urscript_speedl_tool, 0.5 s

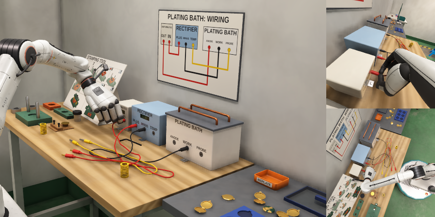R -184 486 1531, 31 93 21, 57 0 -82, 0, tips 23 56 154, 26 76 156, 9 64 89, -15 61 80, -31 59 72. Base. Camera 1323, 1 26 97, 100 -2 0

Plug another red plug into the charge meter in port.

speedl(in_tool([0.006, 0.000, 0.001, 0.00, 0.00, 0.00]), a=5)
rq_move(255)
set_thumb([0.002, 0.009, -0.006])
set_index([0.002, -0.004, -0.004])
set_middle([0.000, 0.000, 0.000])
set_ring([0.000, 0.000, 0.000])
set_little([0.000, 0.000, 0.000])
set_base([-0.001, 0.000, 0.001])
